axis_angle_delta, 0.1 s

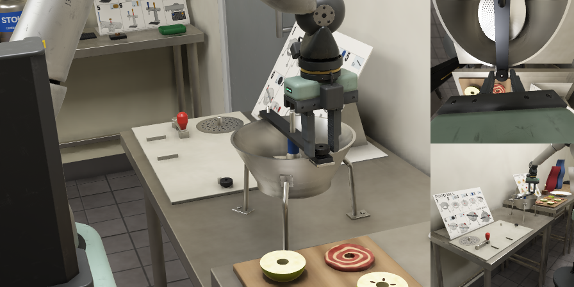R 56 -484 993, 0 0 -100, 9 -100 0, 33. Base. Camera -955 -29 1434, 90 -24 -36, -29 -96 -7

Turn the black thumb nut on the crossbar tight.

rotation: 0.00 0.00 1.00 15.0; gripper: 1.9
base: 0.0 0.0 0.0
